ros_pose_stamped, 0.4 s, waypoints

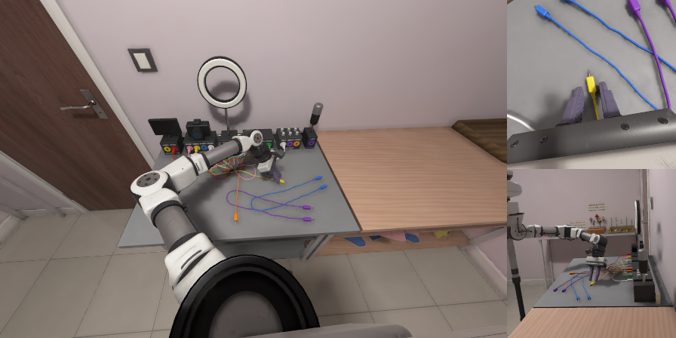R 716 -161 831, -20 -49 -85, -93 37 0, 26. Base. Camera 249 -7 1413, 67 -6 -74, -9 -100 0
pose: {position: {x: 0.7156, y: -0.1607, z: 0.8313}, orientation: {x: 0.540, y: -0.794, z: 0.155, w: 0.230}}
gripper: {position: 0.0258}
base: {forward: 0.0000, left: 0.0000, turn_left: 0.000}

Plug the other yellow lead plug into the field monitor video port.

pose: {position: {x: 0.7137, y: -0.1664, z: 0.8160}, orientation: {x: 0.538, y: -0.796, z: 0.154, w: 0.230}}
base: {forward: 0.0002, left: 0.0000, turn_left: 0.000}
